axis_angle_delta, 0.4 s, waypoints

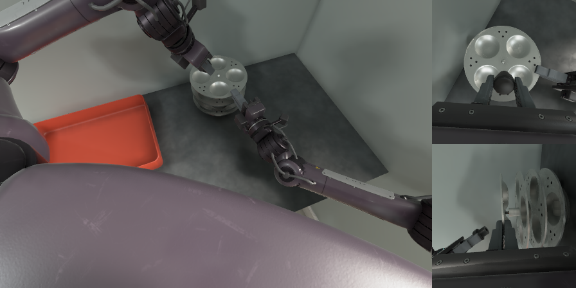R 517 100 888, 69 73 0, 0 0 -100, 2. L 526 198 961, 42 -25 -87, -48 -88 2, 34. Base. Camera 114 22 1368, 41 14 -90, 33 -94 0

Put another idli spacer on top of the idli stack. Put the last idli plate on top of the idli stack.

right position: 0.0 -0.1 -0.6; rotation: -0.78 0.25 0.57 0.3; gripper: 1.7
left position: 0.6 -0.3 2.4; rotation: -0.26 0.41 0.88 24.8; gripper: 0.0
base: 0.0 0.0 0.0
